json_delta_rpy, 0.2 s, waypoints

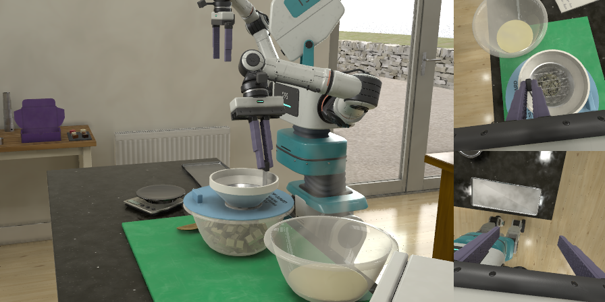R 300 -250 435, 0 0 -100, 0 -100 0, 128. L 449 544 236, 1 43 -90, 100 0 1, 11. Base. Camera 961 1747 590, -32 -92 -24, -95 32 1

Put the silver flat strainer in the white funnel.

{"right": {"position": {"x": 0.3, "y": 0.0, "z": -0.1}}, "left": {"position": {"x": 0.1, "y": 0.0, "z": -1.0}, "rotation": {"roll": 0.2, "pitch": 0.5, "yaw": 0.0}, "grip": 0.39}, "base": {"forward": 0.0, "left": -0.1, "turn_left": 0.0}}
